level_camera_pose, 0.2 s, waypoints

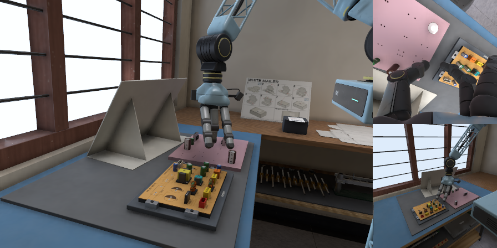R 86 224 761, 2 100 -7, 12 -7 -99, 25, tips 0 -25 176, 30 123 159, 0 23 178, -30 125 157. Base. Camera 330, 1 23 97, 100 -6 0
R522556440502600493512493401025t500500500i500500500m500500500r500500500 B500500500

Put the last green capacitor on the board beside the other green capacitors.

R518556454500600494478494403025i500503497m500499500r500499500
